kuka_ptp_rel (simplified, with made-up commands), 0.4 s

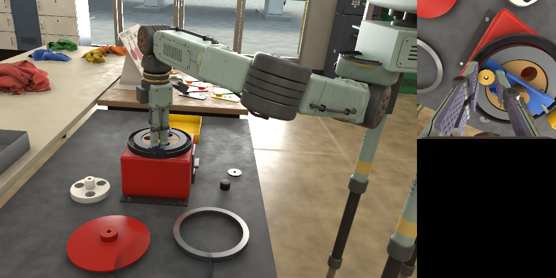R joints -51 104 85 104 -105 -91 -87, 713 -21 176, 0 0 -100, 54 -84 0, 23. Torso joints 615. Base. Camera 568 794 554, 1 -91 -42, -100 -4 6

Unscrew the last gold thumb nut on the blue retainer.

PTP_REL {A1 -0.12, A2 0.78, A3 0.42, A4 0.18, A5 -0.30, A6 0.66, A7 -11.40}
GRIP(32.8)
